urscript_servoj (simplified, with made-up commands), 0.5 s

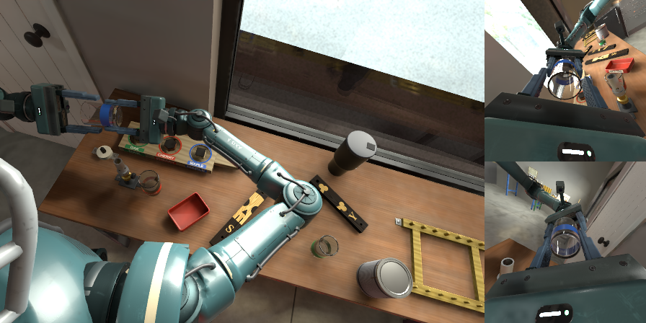R joints 69 51 -82 105 -10 36 -136, 441 -19 216, 0 100 -1, 77 1 64, 51. L joints 54 48 -62 105 150 -39 49, 439 19 217, 0 -100 0, -65 0 -76, 68. Torso joints 289. Base. Camera 65 -269 783, 45 -11 -89, 4 -99 14
right: servoj([1.2062, 0.8839, -1.4234, 1.8297, -0.1778, 0.6346, -2.3722])
right: rq_move(137)
left: servoj([0.9426, 0.8344, -1.0861, 1.8403, 2.6244, -0.6879, 0.8613])
left: rq_move(98)
set_torso([0.289])
set_base([0.000, 0.000, 0.0000])

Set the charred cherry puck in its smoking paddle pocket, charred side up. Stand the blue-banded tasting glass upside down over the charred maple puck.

right: servoj([1.3557, 1.0176, -1.5426, 1.8474, -0.3176, 0.6995, -2.1834])
right: rq_move(146)
left: servoj([0.8756, 0.8948, -0.9752, 1.8585, 2.5821, -0.7742, 0.9149])
